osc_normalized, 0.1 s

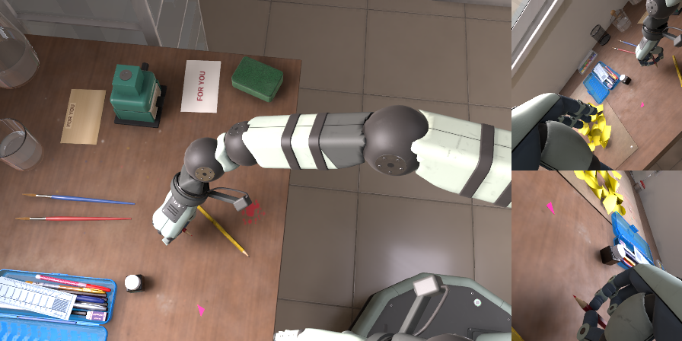R 687 -190 24, 8 -5 -100, 58 82 0, 0, tips 15 29 90, 16 44 91, 6 37 55, -9 35 49. L 440 -12 277, 0 0 -100, -100 0 0, 81, tips 13 10 103, 18 -89 104, 3 -89 105, -11 -90 102. Camera 506 -8 896, 6 -34 -94, -99 -12 -2

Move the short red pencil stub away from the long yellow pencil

[-0.033, -0.064, 0.021, 0.000, 0.000, 0.000, 1.00, 0.000, 0.000, 0.000, 0.000, 0.000, 0.000, 0.000, 0.000, 0.000, 0.000, 0.000, 0.000, 0.000, 0.000, 0.000, 0.000, 0.000, 0.000, -1.00, 0.000, 0.000, 0.000, 0.000, 0.000, 0.000, 0.000, 0.000, 0.000, 0.000, 0.000, 0.000]
